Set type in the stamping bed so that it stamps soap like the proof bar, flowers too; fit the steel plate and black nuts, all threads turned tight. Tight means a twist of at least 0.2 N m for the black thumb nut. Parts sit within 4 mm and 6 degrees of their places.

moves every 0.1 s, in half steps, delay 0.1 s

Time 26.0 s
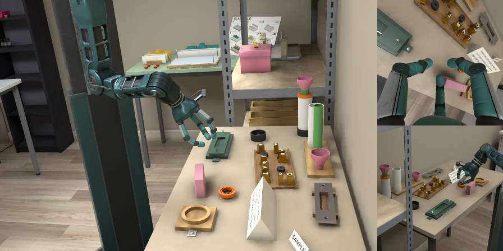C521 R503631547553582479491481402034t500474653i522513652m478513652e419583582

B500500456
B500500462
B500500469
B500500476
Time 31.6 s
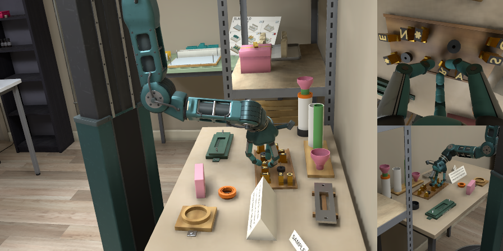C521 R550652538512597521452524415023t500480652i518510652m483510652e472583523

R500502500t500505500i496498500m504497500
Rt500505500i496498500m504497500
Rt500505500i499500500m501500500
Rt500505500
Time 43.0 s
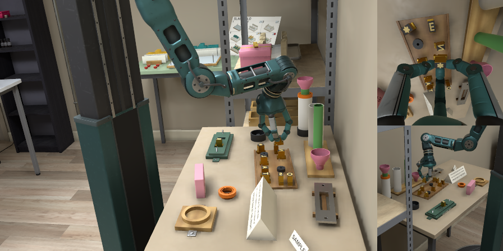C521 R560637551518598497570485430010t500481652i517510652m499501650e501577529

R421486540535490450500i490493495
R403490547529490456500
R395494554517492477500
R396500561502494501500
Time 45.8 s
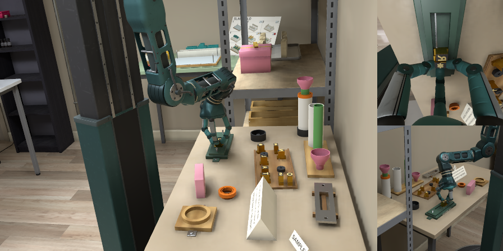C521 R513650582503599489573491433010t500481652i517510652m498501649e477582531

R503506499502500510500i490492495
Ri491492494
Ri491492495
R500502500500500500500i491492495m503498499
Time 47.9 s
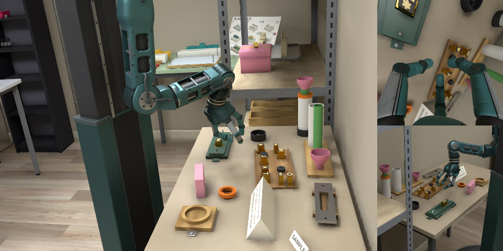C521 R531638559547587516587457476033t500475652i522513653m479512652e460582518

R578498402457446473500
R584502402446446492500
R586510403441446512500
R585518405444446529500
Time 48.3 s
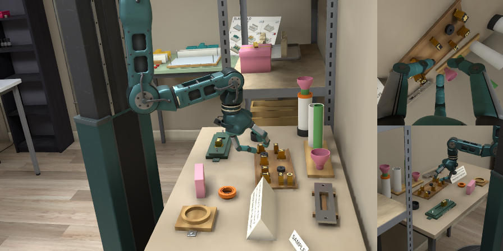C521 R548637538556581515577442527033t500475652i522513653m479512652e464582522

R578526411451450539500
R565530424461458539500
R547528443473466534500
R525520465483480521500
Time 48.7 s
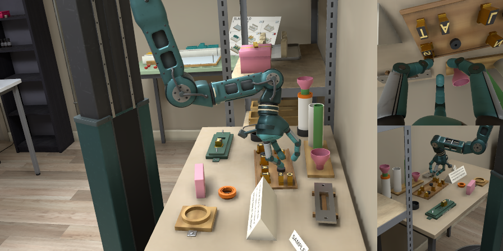C521 R563643519531595502568477570033t500475652i522513653m479512652e491580525

R511512485491490509500
R503506495
hold
hold
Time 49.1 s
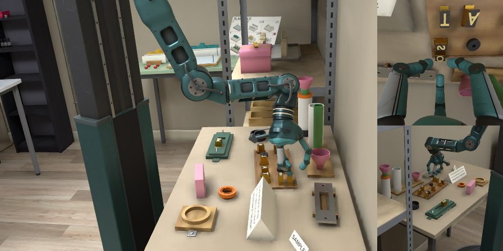C521 R566646514521598497561489578033t500475652i522513653m479512652e500577525

hold
R502510501
R502520501500502500500
R502524501
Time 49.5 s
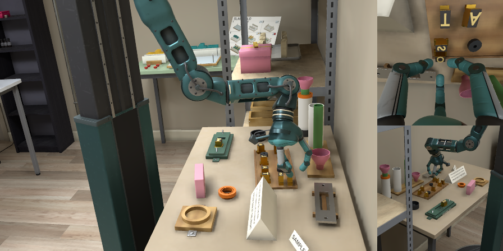C521 R566648513521598497562490578033t500475652i522513653m479512652e500577525

R502522501t500502500i497498499m502499500
R502514501t500505500i495497499m503498500
R500506500i495497500
R500502500t500504500i496498500m504498500
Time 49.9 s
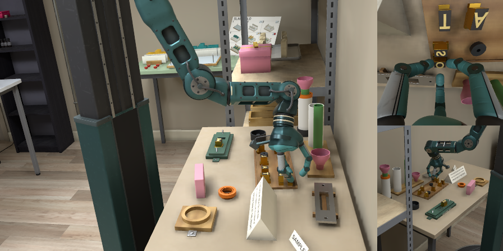C521 R566652514521598497562490578027t500478652i519511652m481511652e502577525

Rt500499500i501500500
Rt500499500m504498501
Rm504498501
Rm504498500
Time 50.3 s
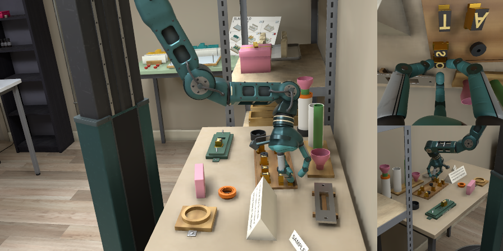C521 R566652514521598497562489578025t500478653i519511652m484509653e502577525

Rm505497499
Rm505497499
Rm505497500
Rm504498500
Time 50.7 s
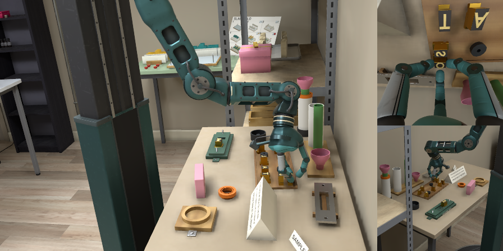C521 R566652514521598497562489578021t500478653i519511652m490506652e502577525

Rm504498500
Rm505497500
Rt500502499i498499499m502499499
Rt500506498i493496497m505497496
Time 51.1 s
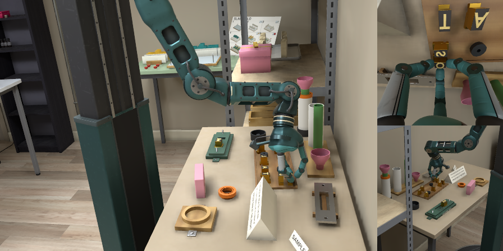C521 R566652514521598497562489578017t500478652i519511652m494503653e502577525

Rt500509497i489494496m508495494
Rt500509496i489494495m508495494
Rt500508497m506497497
R500498500t500507497i492495496m503498498
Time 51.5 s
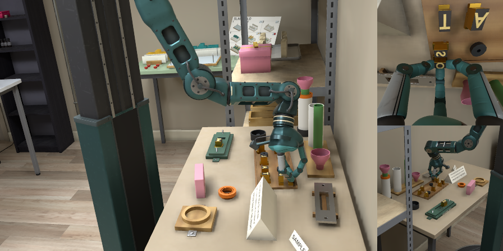C521 R566652514521598497562489578010t500481652i517510652m499501649e502577525

R500490500t500505498i493496497m501500500
R499478502
R498462504500498500500
R496450509500496496500
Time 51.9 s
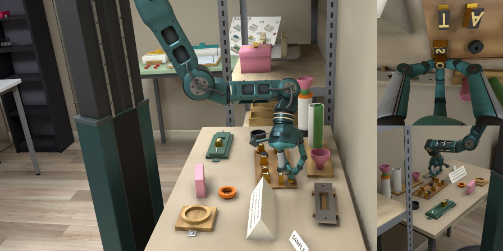C521 R566649514521598497562489578011t500480652i517510652m498501650e501577525

R488448525499490488500t500506497i492495496m503498498
R477454544499482479500t500507497i491494496m504498497
R461460568498472468500t500508497m505497497
R449466584498464462500i490494495
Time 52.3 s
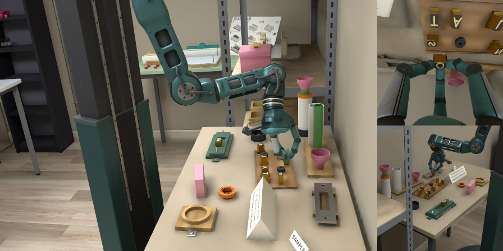C521 R563638521533595499552483584010t500480652i517510652m499501649e491580526

R438474593500456458500i490494495
R434482597501450461500m504498497
R432490601501448470500
R436498602501446479500
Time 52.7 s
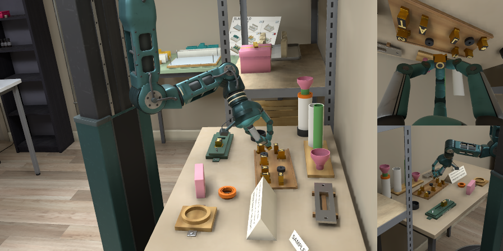C521 R550632542557581513514474596010t500481652i517510652m499501649e465583520

R440502604496444489500
R441502607490442502500
R444502609483442516500
R446506609477442529500
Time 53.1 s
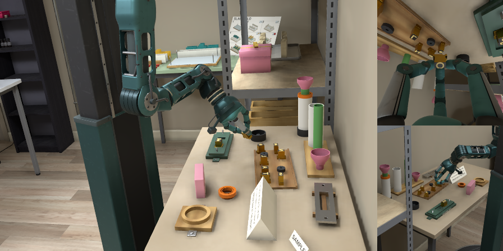C521 R536632566550580532473479594010t500481652i517510652m499501649e460581512

R450516607472442540500i491493495
R453524599468444545500i491493495
R456530588471448544500i491493495
R461534572474454541500i491493496
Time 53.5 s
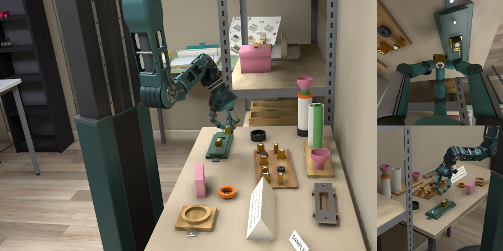C521 R524637588511596526440486579010t500481652i517510652m499501649e472583527

R473534547481468531500i491493496m503498498
R484530525489480519500i491493495
R491524509496490509500i491492495
R496516498i491492495
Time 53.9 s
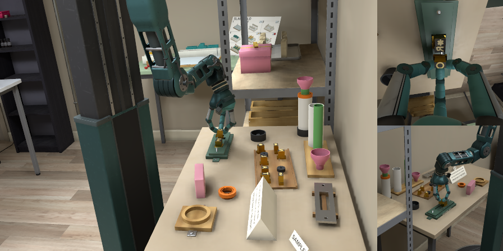C521 R518644597487598513428482566010t500481652i517510652m499501649e481580542

R499508497i491492495
Ri491492495
Ri491492495
Ri491492495
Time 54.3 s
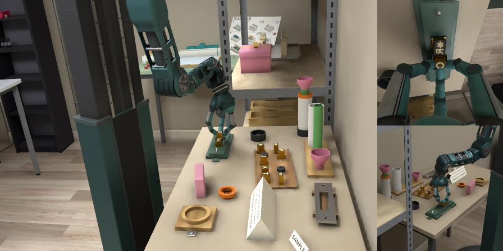C521 R518646596487598513427481566010t500480652i517510652m499501649e481580543

R500500500i491492495
R501506498500502500500i491492495
R501510498i491492495
R501512498500502500500i491492495
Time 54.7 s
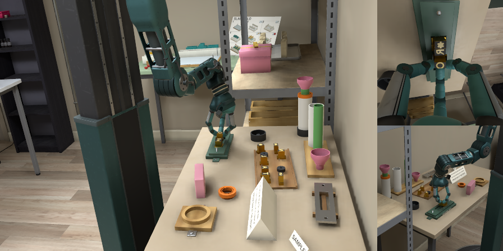C521 R518647596487598513428481567010t500480652i517510652m499501649e481580543

R501510498i491492495
R504508497i491492495
R504506495t500508496i491492495
R500504496499500493500i491492495m503498498
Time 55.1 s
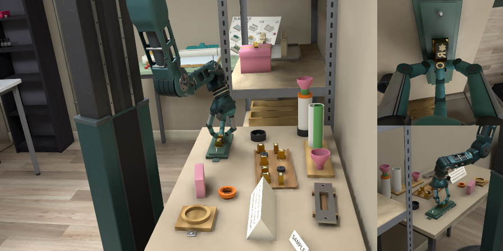C521 R518649596487598513428481567010t500481652i517510652m499501649e481580543

R497504496497500488500i491492495
R495506497496500485500i491492495
R493508497497500483500i491492495
R495508497498500486500i491492495
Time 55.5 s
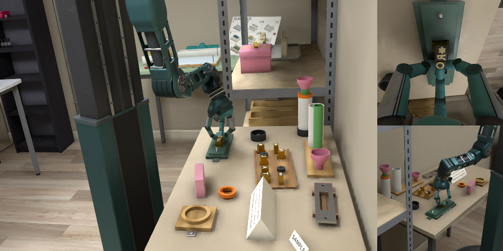C521 R517650595496599511427489568010t500481652i517510652m499501649e479580542

R496504498498500490500i491492495
R498502499498500495500i491491495
Ri491491495
R500502500i491491495m502498499
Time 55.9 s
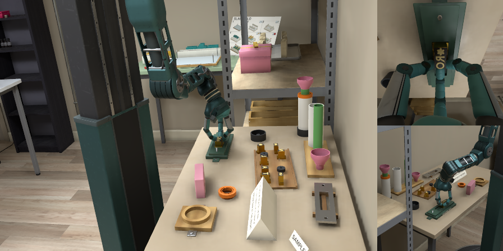C521 R517651595502599510427495568010t500481652i517510652m499501649e478580541

Ri491491495
Rt500506498i494493497m502499499
Rt500502499i498498499m501499499
Rt500499500i501500500m500500499
R500500500t500499500i501501500m499501500
R501498498t500498500i501501500m498501500
R501492498t500498500i502501500m497502500
R501482498502502501500m498501500
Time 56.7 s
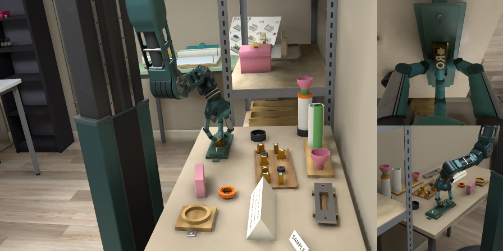C521 R517651595502599510427495568015t500478652i519511652m497502649e478580541

R505470494504512500500t500495500i505503500m490506502
R514466484512524499500m484509503
R528472473521544497500t500498500i503501500m485509502
R539480461530562497500i499500500m489506502
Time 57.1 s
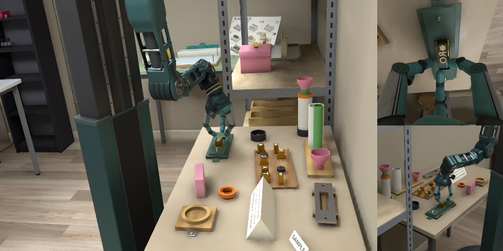C521 R519644593504599516437490577030t500474652i524514652m486508651e477581538

R545484453535572497500
R546486449537578497500
R545486451536578499500
R544486450536576499500
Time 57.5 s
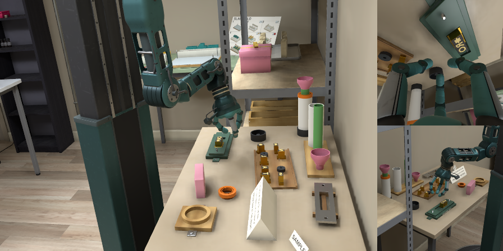C521 R529641583521591535485467593034t500474652i522513652m479512652e474582529

R543488452537576502500
R540490453537576502500
R538492452536574504500
R536492453537572506500
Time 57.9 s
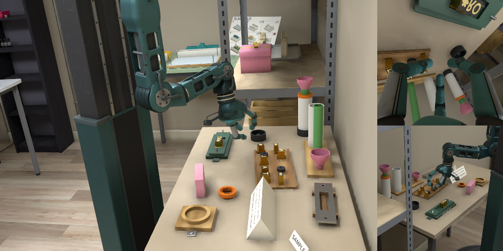C521 R539638573543581541536443574034t500474652i522513652m479512652e469583522

R532494455536572508500
R529496456536572508500
R526500455535572510500
R523500456534570512500
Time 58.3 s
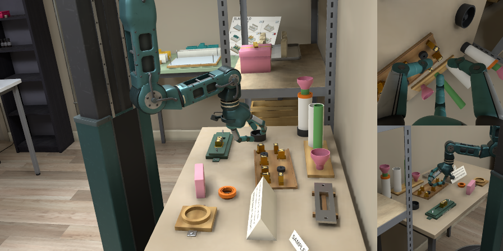C521 R547637562559573534569432526034t500474652i522513652m479512652e465583521

R522500457534570512500
R521500459532570511500
R520500458532570513500
R519500460532570513500
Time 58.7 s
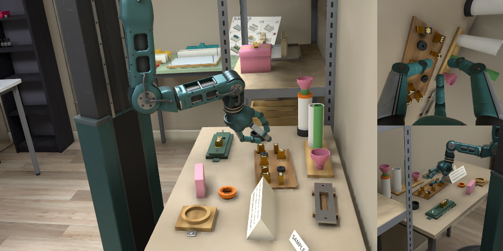C521 R552636553567572518574440469034t500474652i522513652m479512652e462582521

R519500460532570513500
R518500462530572512500
R518500462530574512500
R517500464530574512500
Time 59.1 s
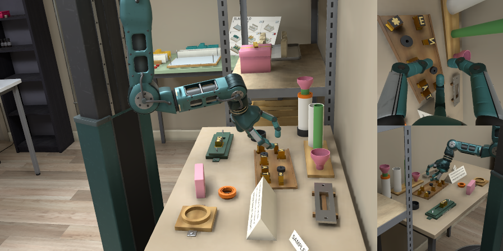C521 R556637543564577500548460422034t500474652i522513652m479512652e462582522

R515502463530574512500
R513504464530574512500
R511506463529576514500
R508508464530576516500
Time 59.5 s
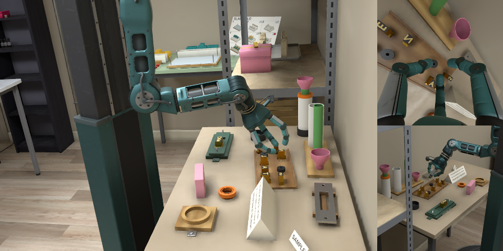C521 R559637535552584485499483401034t500474652i522513652m479512652e463582523

R506510465530576516500
R506510465530578516500
R502514463530580516500
R501514465530582516500
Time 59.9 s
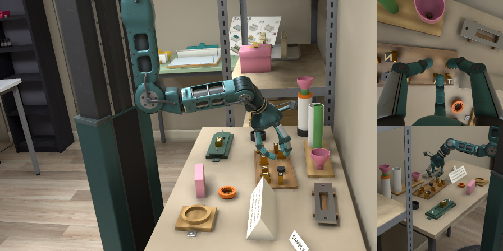C521 R560640527529594481444501417034t500474652i522513652m479512652e466583523

R501514465531582515500
R502514463531580515500
R503516466527572513500
R502516472522562510500
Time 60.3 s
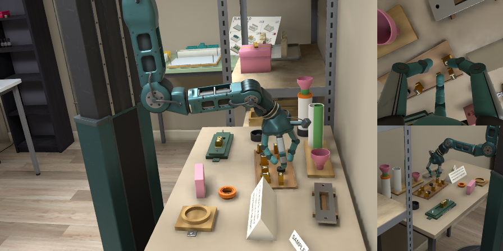C521 R560643519509599493407506465034t500474652i522513652m479512652e471583523

R501514483514542507500
R500514491507522503500
R500508496502510501500
R500502500
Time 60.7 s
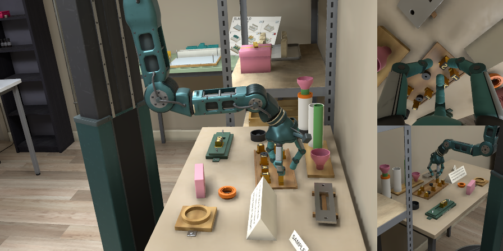C521 R560647516504600501400504492034t500474652i522513652m479512652e475583523

hold
hold
R500510500
R500520500500498500500
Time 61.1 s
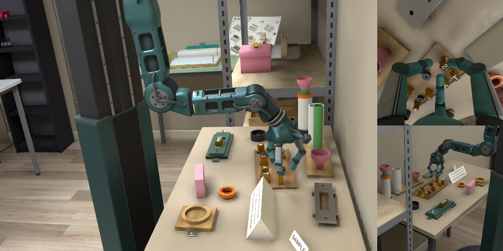C521 R560647516504600500400504493034t500474652i522513652m479512652e475583523

R500522500
R500520500t500502500i498499500m502499500
R500516500t500504500i496498500m504498500
hold
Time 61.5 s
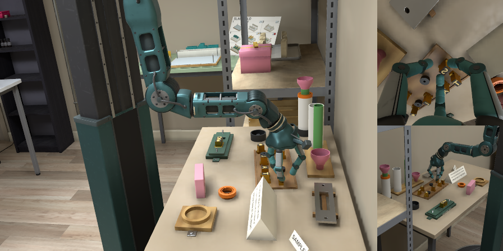C521 R560652516504600500400504492032t500475652i521512652m479512652e476583522

R500502500t500504500i496498500m504497500
Rt500504501i496498500m504497500
Ri501500500m500500499
Rt500504500m500500499
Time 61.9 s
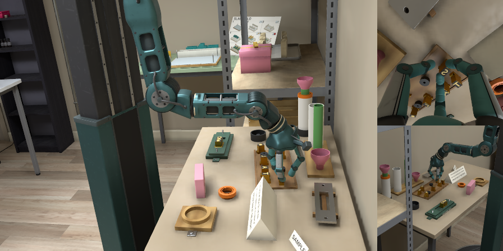C521 R560652516504600500400504492024t500480652i519511653m482510653e476583522

Rt500506500i501500500
hold
Rt500505500
Rt500505500
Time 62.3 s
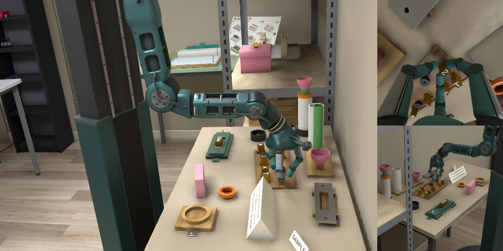C521 R560652516504600500400504492022t500486653i520511653m482511652e476583522

Rt500505500
Rt500505500
Rt500506500
Rt500502498i495497498m504498498
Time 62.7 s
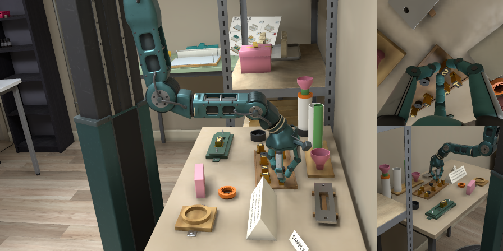C521 R560652516504600500400504492018t500492653i520511653m482511652e476583522

Rt500504497i490494496m508495497
Rt500505495i488493494m511494495
hold
Rt500503498
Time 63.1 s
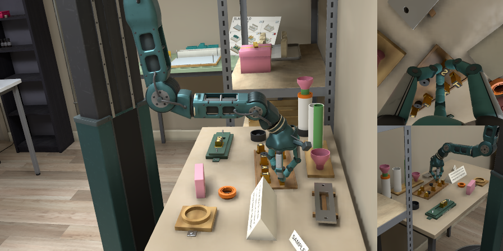C521 R560652516504600500400504492012t500496650i517510652m483510652e476583522

R500498500m510494495
R500488500
R500478500
R498462504
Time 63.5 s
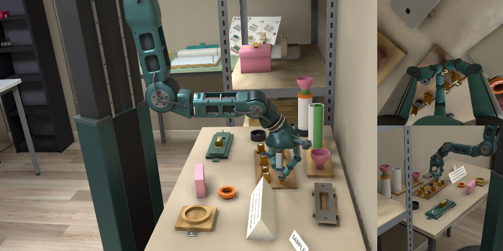C521 R560651516504600500400504492012t500496650i517510652m483510652e476583522

R499448511500496496500
R497446530501488483500
R492452554502482472500
R487454578503474461500
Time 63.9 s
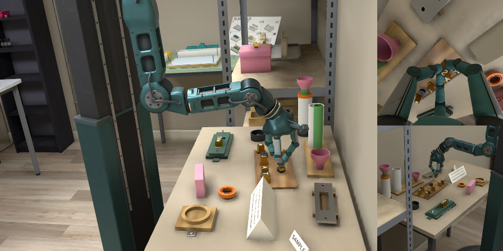C521 R560640520512599501402513486012t500496650i517510652m483510652e471583523

R485454597504466455500
R478456607504462453500
R470458610504460458500m511494495
R459468609505458467500
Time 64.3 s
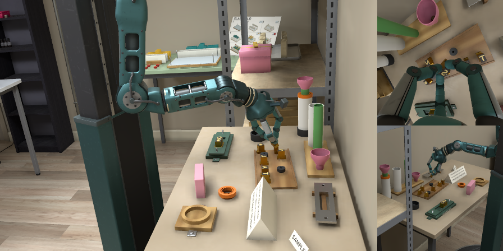C521 R556630542542590510418543463012t500496650i517510652m483510652e454581522

R450478611503456475500
R442488610500454487500t500502499
R436496607496450500500
R432508605489448515500i490495495
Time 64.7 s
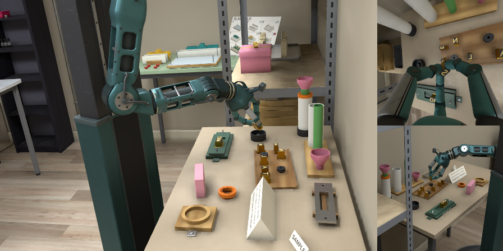C521 R545625566549583526442554439012t500496650i517510652m483510652e447579513

R433522603484446525500i490495495
R438540599475448539500i490495495
R441552592468450549500i490495495
R446554581463458549500i490495495
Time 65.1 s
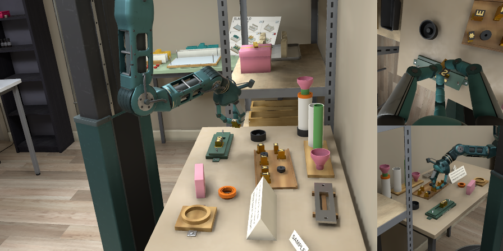C521 R530632588519595526461531413012t500496650i517510652m483510652e458581514

R452550568463466545500i490495495
R463542545471476533500i490495495
R476534522483486521500i490495495
R488526507493494510500i490495495
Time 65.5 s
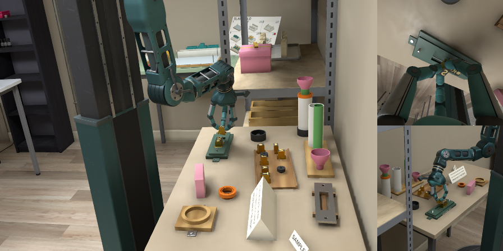C521 R519643600487599503478500403012t500496650i517510652m483510652e477582531

R496516500498498504500i490495495
R499508497i490495495
Ri490495495
Ri490495495
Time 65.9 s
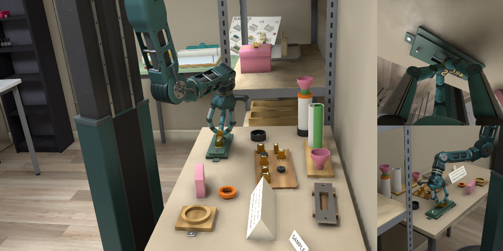C521 R518646600484599501479498402012t500496650i517510652m483510652e480582534

Ri490495495m511494494
Ri490495495
R500504496502492501500i490495495
R498508495503486499500i489495495
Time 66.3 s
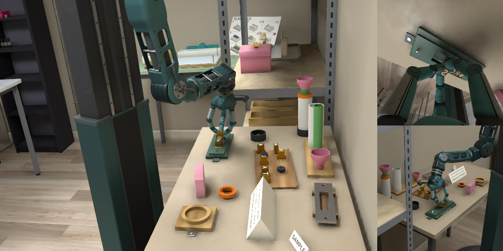C521 R518646600484599501480498402012t500496650i517510652m483510651e480582533

R498510495503484499500i489495495
R498510495502486501500i489495495
R502508496502492501500i489495495
R504506497i489495495
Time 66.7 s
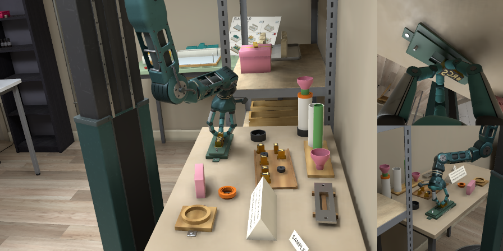C521 R518649599484599501491500400012t500496650i517510652m483510651e480582533

R502504496498500495500i489495495
R497506496497500488500i489495495
R493508497496500485500i489495495
R493508497496500485500i489495495
